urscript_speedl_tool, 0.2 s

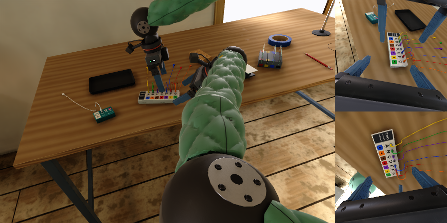R -51 409 656, 17 99 -1, 4 0 100, 110. L 17 439 611, -73 64 24, 31 0 95, 110. Camera 500, -5 65 75, 100 8 0

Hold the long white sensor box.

speedl(in_tool([0.000, 0.000, 0.000, 0.00, 0.00, 0.00]), a=5) # right
rq_move(0) # right
speedl(in_tool([0.000, 0.000, 0.000, 0.00, 0.00, 0.00]), a=5) # left
rq_move(0) # left
